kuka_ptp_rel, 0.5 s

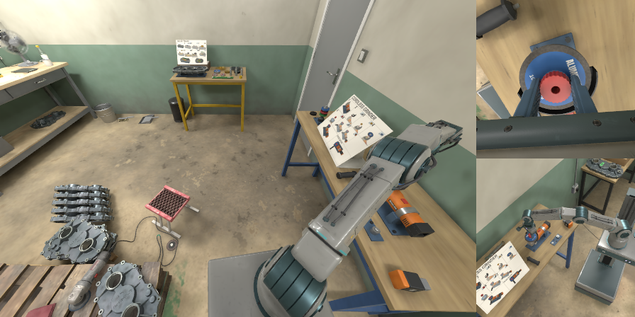R joints 57 56 -17 48 15 77 132, 363 -613 156, 1 0 -100, -37 -93 0, 38. Torso joints 538. Base. Camera 5 139 703, 71 -10 -70, -14 -99 0

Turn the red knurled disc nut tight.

PTP_REL {A1 3.03, A2 -0.62, A3 7.82, A4 0.26, A5 -6.66, A6 -0.83, A7 -27.63}
GRIP(52.9)
